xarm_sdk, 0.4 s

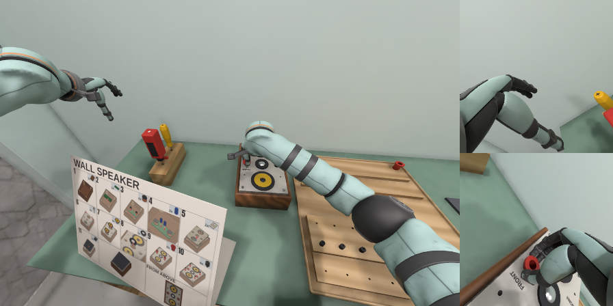R 636 33 95, 0 -1 -100, 97 25 0, 23, tips 13 21 104, 18 57 105, 3 57 105. L 610 437 317, 37 7 -93, -91 -18 -38, 81, tips 13 8 104, 18 -86 105, 3 -87 105. Base. Head 9 29. Camera 206 16 524, 73 13 -67, 15 -99 -3
right.set_servo_cartesian([636.3, 32.5, 94.6, -180.0, 0.3, 104.6])
right.set_gripper_position(240)
right.move_thumb(12.9, 21.2, 104.3)
right.move_index(17.8, 56.5, 104.9)
right.move_middle(3.2, 56.6, 105.5)
left.set_servo_cartesian([610.3, 437.5, 316.6, -157.8, -0.2, -78.6])
left.set_gripper_position(850)
left.move_thumb(12.9, 8.3, 103.8)
left.move_index(18.0, -86.4, 104.8)
left.move_middle(3.4, -86.7, 105.0)
base.move(0.0, 0.0, 0.0)
head.move(8.7, 28.6)

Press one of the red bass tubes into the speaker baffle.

right.set_servo_cartesian([635.6, 33.3, 94.5, -180.0, 0.3, 104.6])
right.set_gripper_position(88)
right.move_thumb(12.8, 26.4, 103.0)
right.move_index(17.6, 54.7, 104.4)
right.move_middle(3.3, 53.5, 104.5)
left.set_servo_cartesian([610.2, 437.4, 316.7, -157.8, -0.1, -78.6])
left.move_thumb(13.0, 8.3, 103.7)
left.move_index(17.9, -86.6, 104.7)
left.move_middle(3.5, -86.2, 104.8)
